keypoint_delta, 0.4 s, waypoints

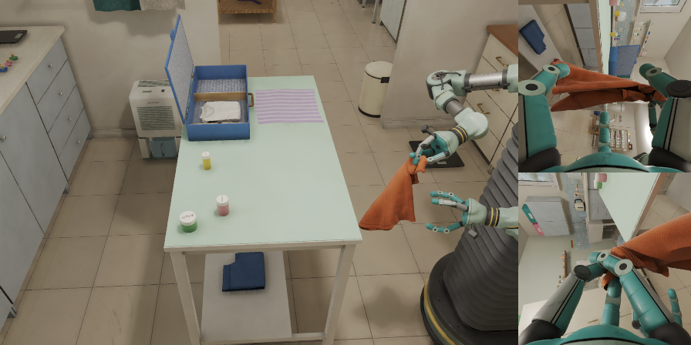R 490 845 1016, -88 27 -40, 42 84 -35, 19, tips 0 11 140, 1 -17 141, 24 7 134. L 560 976 934, -93 11 35, -26 -86 -44, 110, tips 0 63 147, 55 -32 147, -54 -31 147. Base. Camera 1855, 0 66 75, 100 1 0

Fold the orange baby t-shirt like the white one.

R468445499487473507515527485t500515485i465498470m508474481 L484480466504495531521502525t500500500i501500500m500501500 B500500500
